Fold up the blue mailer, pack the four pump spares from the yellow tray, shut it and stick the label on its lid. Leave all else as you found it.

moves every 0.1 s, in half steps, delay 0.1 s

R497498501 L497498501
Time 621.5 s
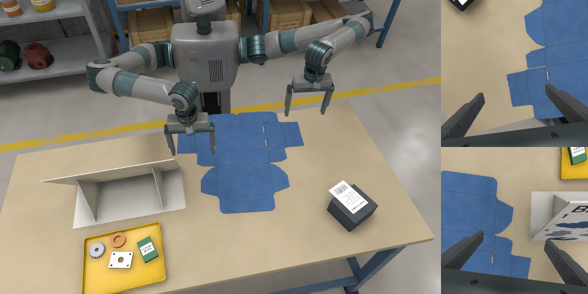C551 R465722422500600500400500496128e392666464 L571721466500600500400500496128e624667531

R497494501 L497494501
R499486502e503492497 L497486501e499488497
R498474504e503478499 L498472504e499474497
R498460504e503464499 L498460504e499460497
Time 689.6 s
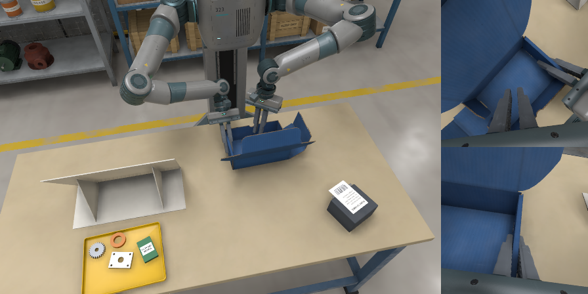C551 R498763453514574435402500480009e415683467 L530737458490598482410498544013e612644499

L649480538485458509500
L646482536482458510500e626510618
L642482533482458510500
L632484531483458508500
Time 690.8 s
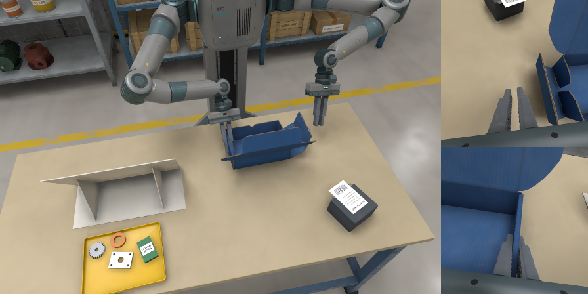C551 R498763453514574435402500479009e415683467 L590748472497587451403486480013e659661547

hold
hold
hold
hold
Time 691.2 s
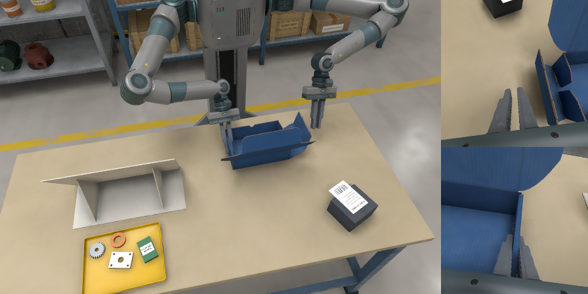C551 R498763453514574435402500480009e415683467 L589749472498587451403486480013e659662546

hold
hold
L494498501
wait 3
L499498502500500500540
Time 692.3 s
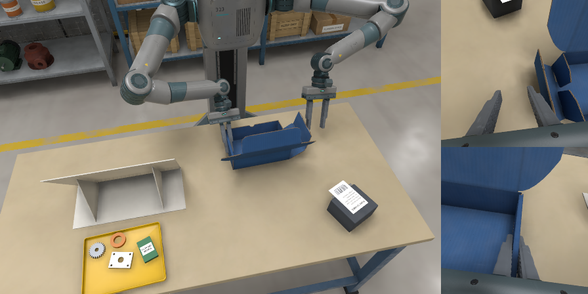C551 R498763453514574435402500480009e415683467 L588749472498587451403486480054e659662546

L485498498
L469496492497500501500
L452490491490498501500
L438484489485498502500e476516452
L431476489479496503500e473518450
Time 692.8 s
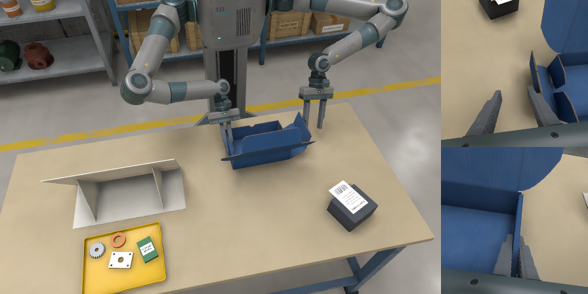C551 R498763453514574435402500480009e415683467 L583749471498586448403485480054e656663540

Re500502500 L425472488475496506500e470526450
L420480487473496509500e468542449
L416490487474496512500e462552445
L419506486481496512500e454558442
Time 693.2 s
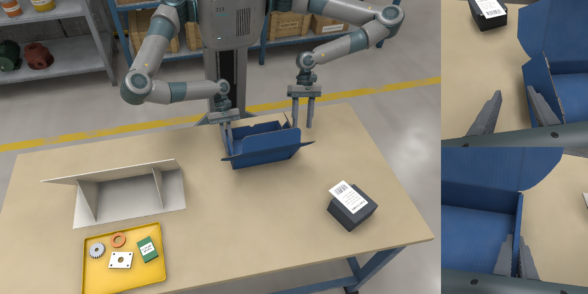C551 R498763453514574435402500479009e415683467 L572745468496578438404479480054e652667533

L420514487486498510500e450548440
L426516486e446538440
L434518489499500497500e440526434
L452530493505502482500e427520428
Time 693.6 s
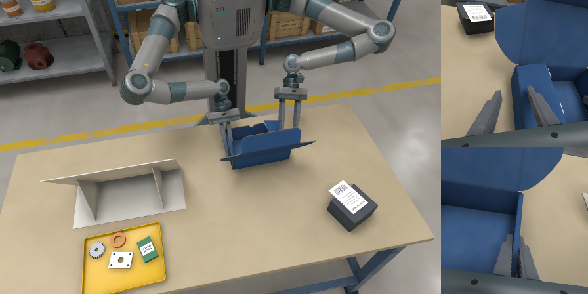C551 R498763453514574435402500480009e415683467 L558746466493571430406472480054e643676522

L475546498509502468500e421514426
L501558503507500462500e432518440
L517558506508500465500e446520459
L522546507504500474500e466516476
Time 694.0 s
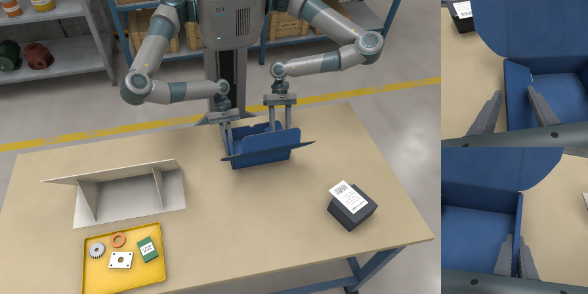C551 R498763453514574435402500480009e415683467 L552753464504574432403487480054e630679510

L517530504504500483500
L510516504
hold
hold
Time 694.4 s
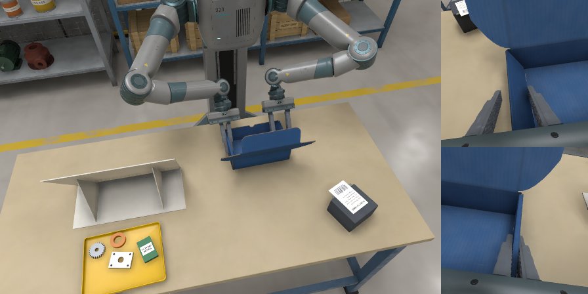C551 R498763453514574435402500480009e415683467 L555760465513574434402499480055e625682507

L502500501501500498500
hold
R500500500500500500517 L502500501501500498460
L502502501501500498460
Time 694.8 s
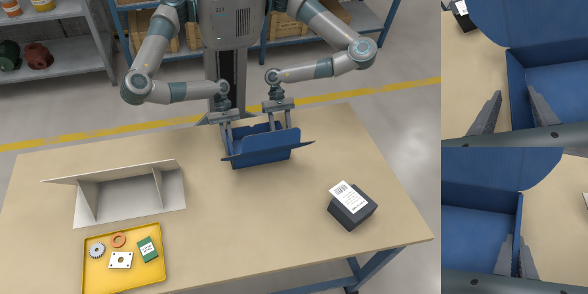C551 R498763453514574435402500480009e415683467 L555760465513574434402500480055e625682507

L503502502501498498460
R499498502 L501504503500500500490
L499506502500500500495
R500494504 L501510503500500500494
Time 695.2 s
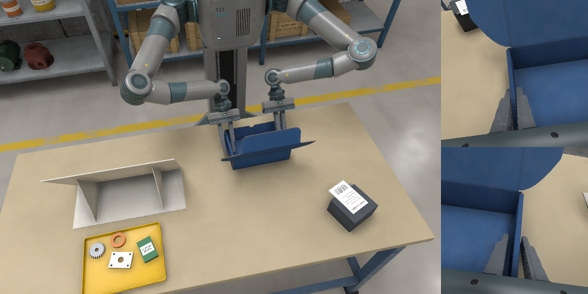C551 R498763453514575435402500480026e415683467 L555761465513574434402500480012e625682507

R499488509 L501512503
R496468521 L501514503
R493448533
R496434526509500501500
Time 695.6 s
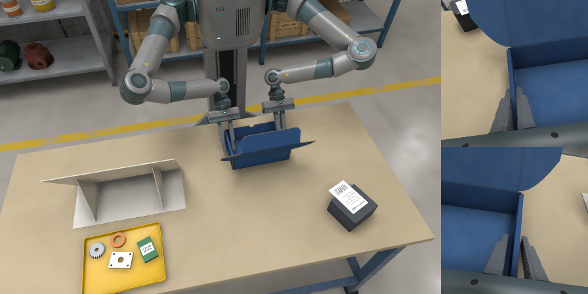C551 R497761455514574435402500480026e415682467 L555761465514574434402500480009e625682507

R502430508518500505500
R511436483531500508500
R515442469537500509500
R515454469533500507500
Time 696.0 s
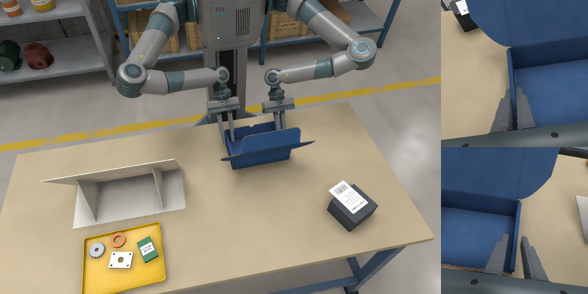C551 R497749457512581442402500479026e414671466 L555761465514574434402500480009e625682507

R511466479526500504500
R505482492
R502490497
R500498500503500499500
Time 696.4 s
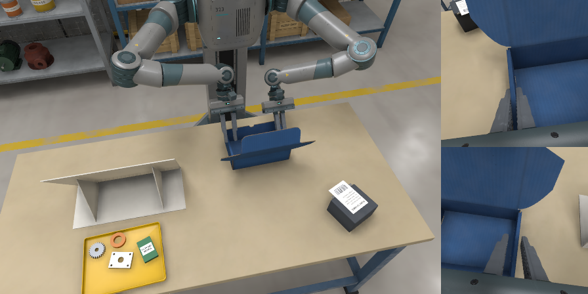C551 R499743452509590457402500480026e413661466 L555761465514574434402500480009e625682507

R500498500
hold
hold
hold
hold
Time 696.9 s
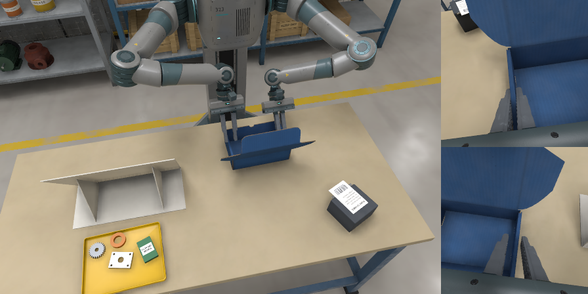C551 R499743452509590458402500480026e413661467 L555761465514574434402500480009e625682507

R499500502
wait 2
R515498502506494502497
R535498505514488504500
R567494510528478508497
R593492514540468511500
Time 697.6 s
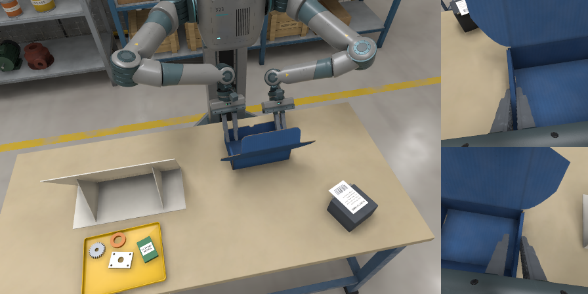C551 R502743453510592461403500477023e414660466 L555761465514574434402500480009e625682507

R615488516551462513497
R625486520552458512500
R629488525539454510497e635506489
R629496528521450504500e635510496
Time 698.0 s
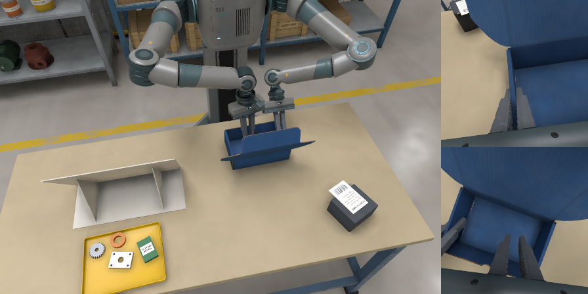C551 R520741455507599490410502456017e432658463 L555761465514574434402500480009e625682507

R630500530506450502497
R627504531500452500500
R609514526497458498497
R584526520497466498500
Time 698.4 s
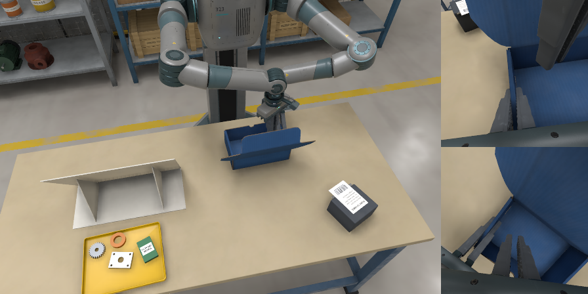C551 R546741461505600502430504429007e462661464 L555761465514574434402500480009e625682507

R548534509497480498497
R520538506
R502536501
R499534502
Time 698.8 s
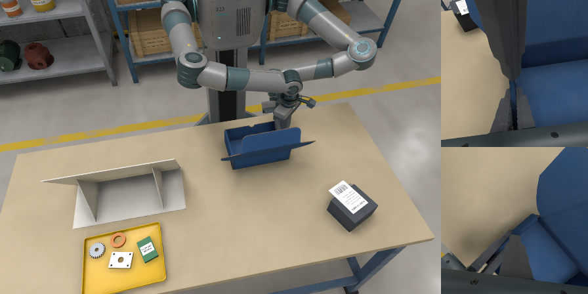C551 R555747462505600501439504421000e468664465 L555761465514574434402500480009e625682507

R497536501
R497546501
R497550501
R499550502 L499512502500500500507
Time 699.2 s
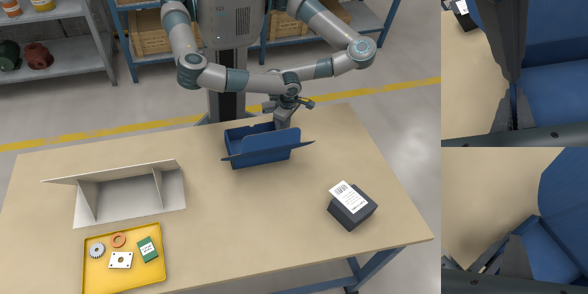C551 R555748462506600500439504421000e468666465 L555761465514574434402500480009e626683507

hold
R499546502
L499506502501500498507
hold
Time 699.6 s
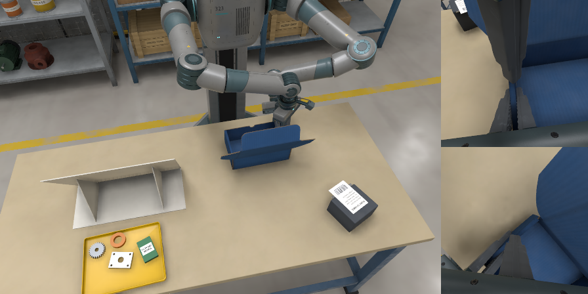C551 R555749462506600500439504421000e468666465 L555762465513574434402499480010e626683507

hold
hold
hold
R497536501 L499506502501500498516
R499524502
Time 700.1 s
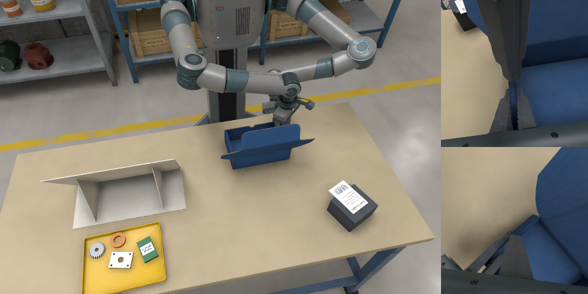C551 R555749463506600500439504421000e468666465 L555762466513574434402500480023e626683507

R499502502
R499474502501502503500 L500496500
R487448499500514500500 L500490504
R464426496499532502500 L496478514
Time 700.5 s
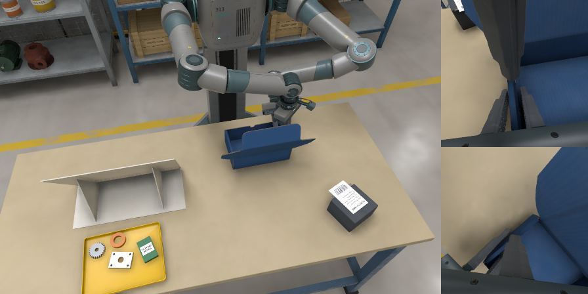C551 R556748462505600501439504421000e468665465 L555763465513574435402500480026e625683507

R427426489501556503500 L491458530
R402436483501576506500 L488440537502500501500e499468494
R388442479501590506500e407448493 L492426521512498503500e509436496
R387442480501594506500e407446498 L498420496526498504500e518408502
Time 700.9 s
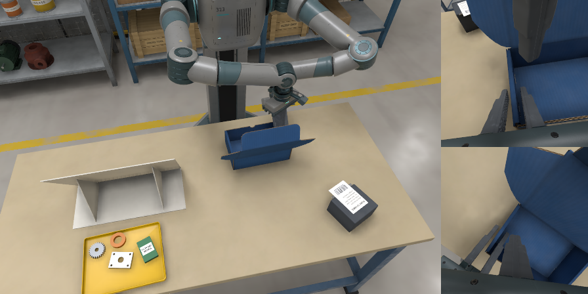C551 R543735460503600499414503449000e454654463 L554755470513575435402500480026e626677506

R391442485502594504500e406450502 L509420482536498506500e529394514
R396446493504594505500e409458506 L521424482542500508500
R401452499502594504500e414464509 L550434503542500512500
R409456501502594504500e419464512 L579450529538500515500
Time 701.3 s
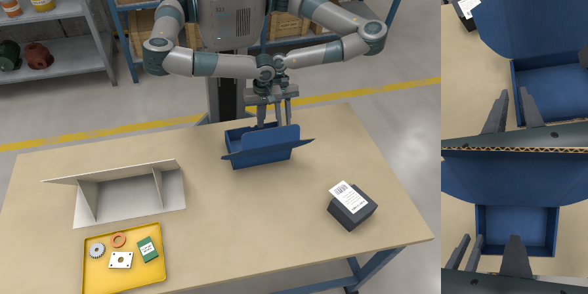C551 R524725457501600499400501506000e437645464 L557741467510588453402501479026e633659511

R412458504502594501500e421466516 L609470555534500517500
R413458506502594501500e421462521 L625484572533502516500
R412458508502594501500e418464524 L632490579533502516500
R410460507502594501500 L630488578534502514500
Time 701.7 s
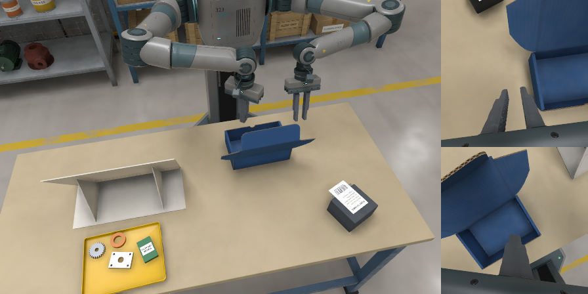C551 R510718457500600499416501554000e425640467 L574736475502596471402496480026e648655529

R412460508500592500500 L627488576532502513500
R416462506500586500500 L618488572530502512500
R434470508502568501500 L594490557524502511500
R454480506502548501500 L564494541517500506500
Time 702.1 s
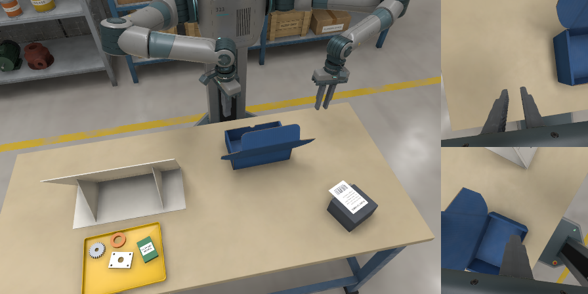C551 R493710458500600499465501594000e408633473 L599734490492599492403490480026e663657559

R475490503 L534498521
hold
R494500501500502500500 L502500504
hold
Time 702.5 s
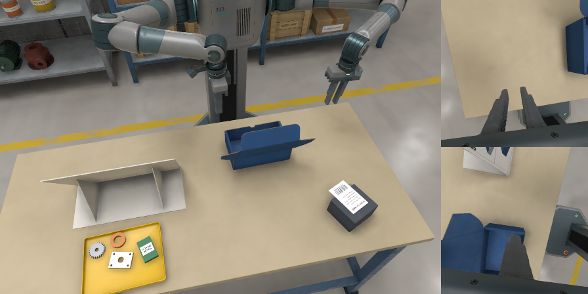C551 R488708459500600500479500598000e405632474 L606733493489599497403489479026e664657562

hold
hold
B500495504
B499486512
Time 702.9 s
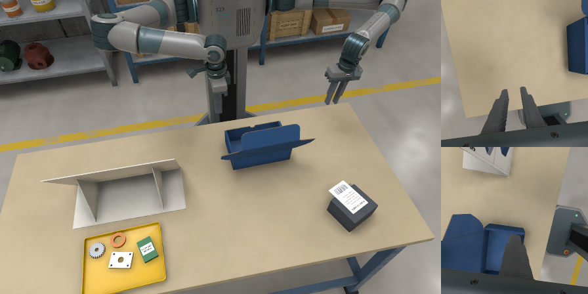C551 R488708459500600500480500598000e405632474 L606734494490599497403489479026e664657562

R494500501500500500500 B499476521
L492494502 B499467528
B499459535
B499452541
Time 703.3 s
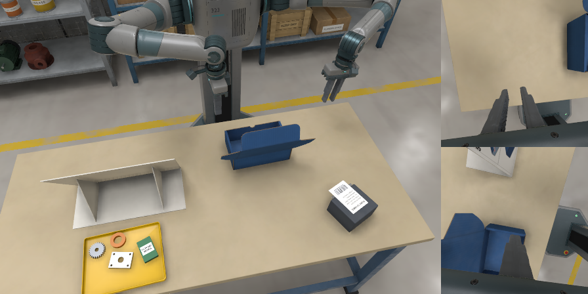C551 R487708457500600500473500596000e401632464 L601733500490599497405489472026e653657574

B499445547
R500498500 B500440552
B500436555
B500433557
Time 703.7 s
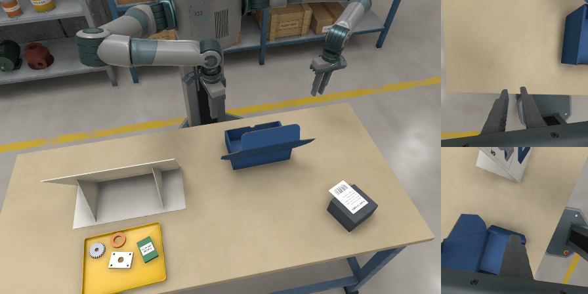C551 R484708452500600500461500592000e399632451 L592733510490599495409489460026e636657588

B500432559
B500433559
B499434557
B499437554
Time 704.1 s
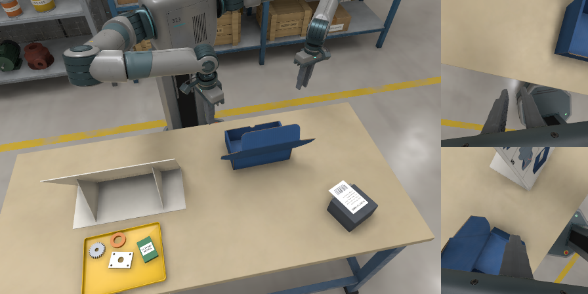C551 R481708444500600500443500582000e398632424 L575733522492599494419490443026e599657610

B500442550
B500448545
B499455539
B499462532
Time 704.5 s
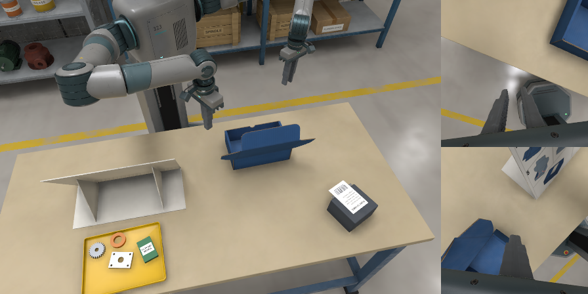C551 R479708439500600500433500574000e400632410 L563733528493599493427490433026e579657617

B499471525
B499481517
B499490509
hold
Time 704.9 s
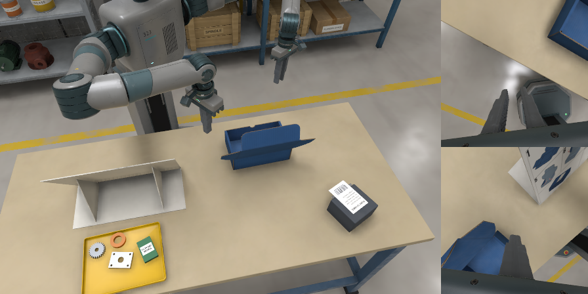C551 R479708435500600500427500568000e402632401 L555733531493599492433490427026e564657622

hold
hold
hold
hold
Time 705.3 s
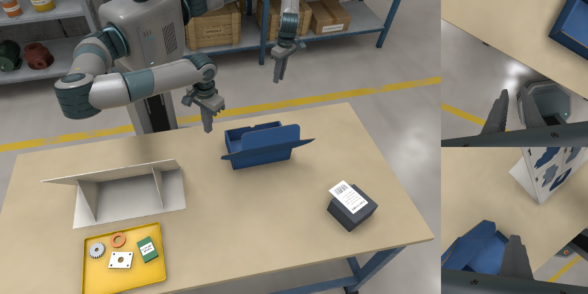C551 R479708436500600500427500568000e402632400 L555734532493599492433489427026e563657622

E497500
E479497
E448493
E415489
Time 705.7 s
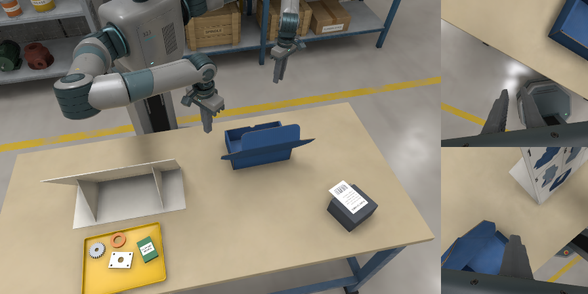C551 R479708435500600500427500568000e402632400 L554733532493599492433490427026e563657622

E391486
E384485
E396487
E425490
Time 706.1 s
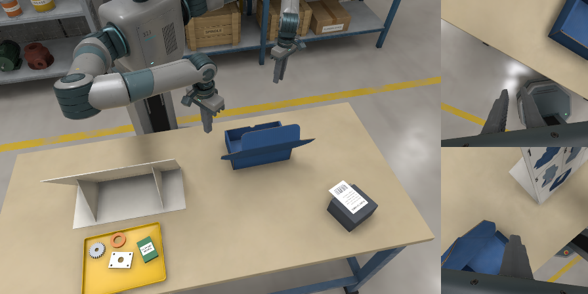C551 R479708435500600500427500568000e402632400 L555733532493599492433490427026e563657622

hold
hold
hold
hold
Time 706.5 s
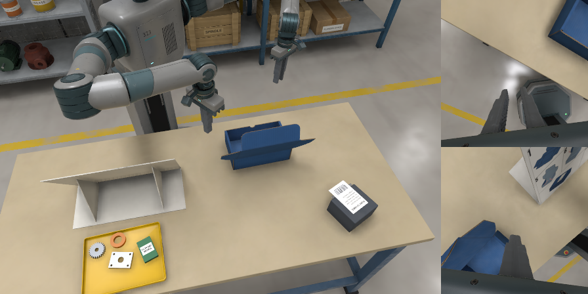C551 R479708435500600500427500568000e402632400 L555734532493599492433490427026e563657622

hold
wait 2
R498504483500494500540
R495512461500488500540
R495524423500476500540
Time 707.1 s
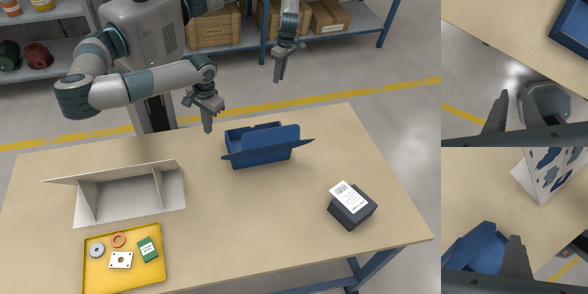C551 R479709434500600500425500567012e402632400 L555734532493599492433489427026e563657622

R494534391500466500537
R495542368501458498500
R492544360499454497500e470546484
R488544365498452499500e475542487
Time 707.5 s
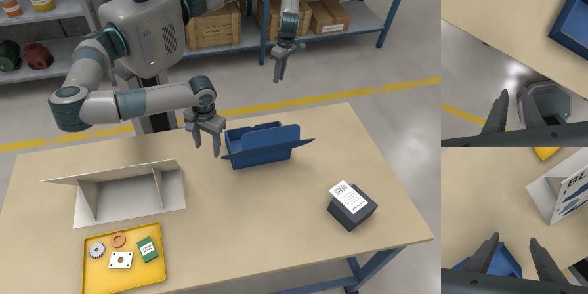C551 R479715414500600501413500549065e397640397 L555734532493599492433490427026e563657622

R480542370498452499500e479540489
R455546366498452499500e459540487
R425552363498452499500
R394556374498452499500
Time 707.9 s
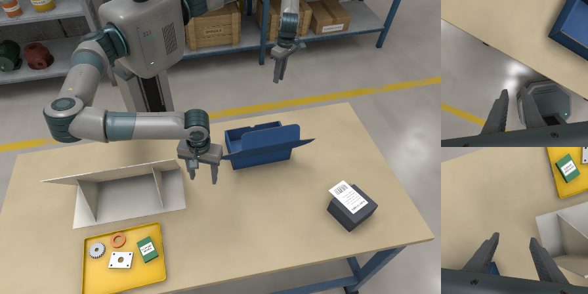C551 R474724390500600501402500521065e391647394 L555734532493599492433489427026e563657622

R376558396498452499500
R377554415498452499500
R383552427498454499500
R385552430498454499500e420528505
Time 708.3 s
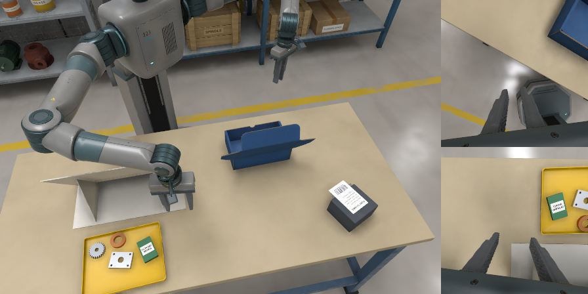C551 R453734371500600501400501491065e373655393 L554733532493599492433490427026e563657622

R383554429497454501500e426524508
R383554429497454501500e428524512
R388552434500456500500e437526512
R408542447500466500500e454522510
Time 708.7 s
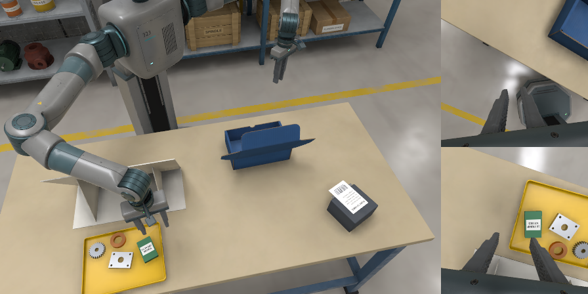C551 R430746357500600501408501460065e355661395 L554734532493599492433490427026e563658622

R438526463500476500500
R469512481497486501500
R488504493
hold
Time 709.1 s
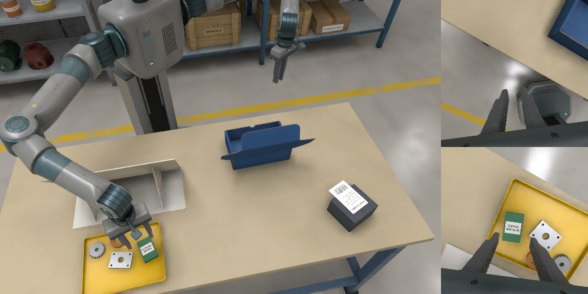C551 R422749352501600501413501450065e351663396 L554733532493599492433490427026e563658622

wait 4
R501496503
hold
hold
R499496502
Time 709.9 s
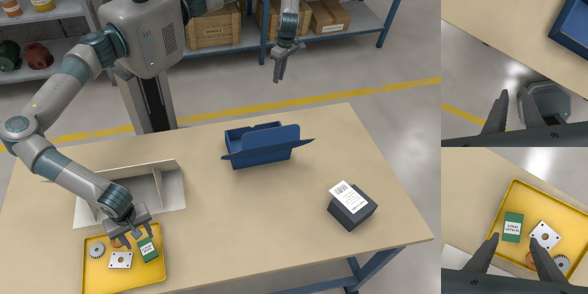C551 R422749352500600500414500450065e351663396 L554733532493599492433490427026e563658622

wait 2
R500510504
R501524507
R502550513
R504568514
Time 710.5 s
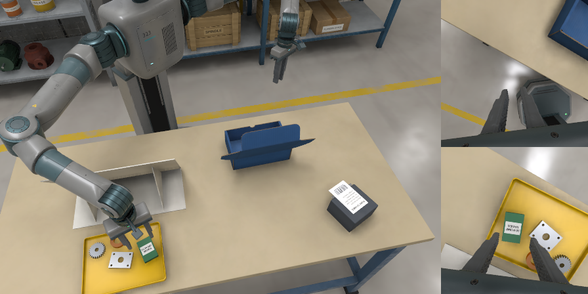C551 R422751352500600500414500450065e351663396 L554733532493599492433490427026e563658622

R501570512
R500558504
R499540502
R499526502
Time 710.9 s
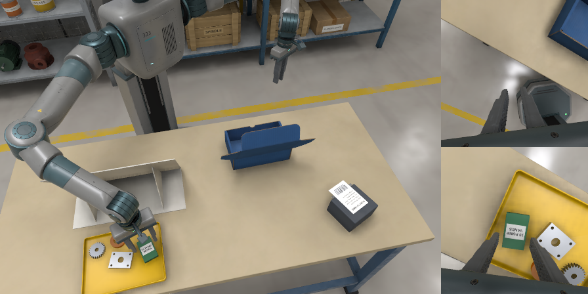C551 R423763354500600500414500450065e353668395 L554733532493599492433490427026e563658622

R499512502
hold
hold
hold
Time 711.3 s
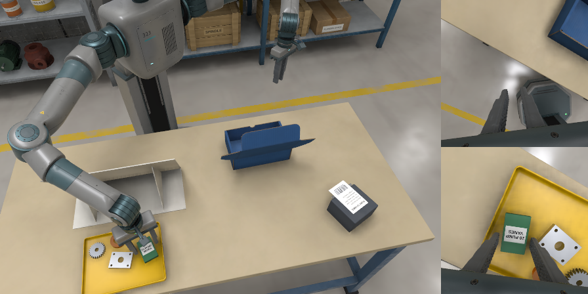C551 R423767354500600500414500450065e354670395 L554733532493599492433490427026e563658622

R499498502500500500460
R499498502500500500460
R499498502500500500460
R499498502500500500490
R497484501500500500490
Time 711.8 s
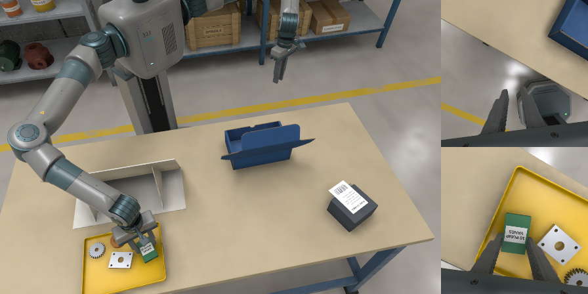C551 R423767354500600500414500450049e354670395 L554733532493599492433490427026e563658622

R497458501500500500490
R515430510500502500500e504468497
R548412530500504500500
R580404549500506500500
